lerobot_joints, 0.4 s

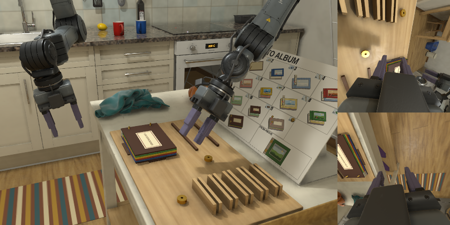R joints -13 -10 -6 107 7 -97 -23, 342 -133 912, -7 20 -98, 33 -92 -21, 60. L joints 46 61 -95 102 -17 -6 127, 405 204 915, 28 -54 -79, 16 -79 59, 40. Torso joints 612. Base. Camera 1111 113 1283, -92 4 -40, 4 100 1
{"right_j1.pos": -13.2, "right_j2.pos": -9.6, "right_j3.pos": -5.6, "right_j4.pos": 106.6, "right_j5.pos": 7.0, "right_j6.pos": -97.4, "right_j7.pos": -23.2, "right_grip.pos": 63, "left_j1.pos": 46.0, "left_j2.pos": 60.7, "left_j3.pos": -95.1, "left_j4.pos": 101.9, "left_j5.pos": -16.9, "left_j6.pos": -5.5, "left_j7.pos": 126.7, "left_grip.pos": 42, "t1.pos": 611.8, "forward.pos": 0.0, "left.pos": 0.0, "turn_left.pos": 0.0}

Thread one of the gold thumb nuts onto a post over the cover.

{"right_j1.pos": -13.3, "right_j2.pos": -9.6, "right_j3.pos": -5.6, "right_j4.pos": 106.6, "right_j5.pos": 7.0, "right_j6.pos": -97.3, "right_j7.pos": -23.2, "right_grip.pos": 63, "left_j1.pos": 55.5, "left_j2.pos": 51.7, "left_j3.pos": -97.9, "left_j4.pos": 98.3, "left_j5.pos": -44.4, "left_j6.pos": -20.3, "left_j7.pos": 140.5, "left_grip.pos": 42, "t1.pos": 612.4, "forward.pos": 0.1, "left.pos": -0.1, "turn_left.pos": 0.0}
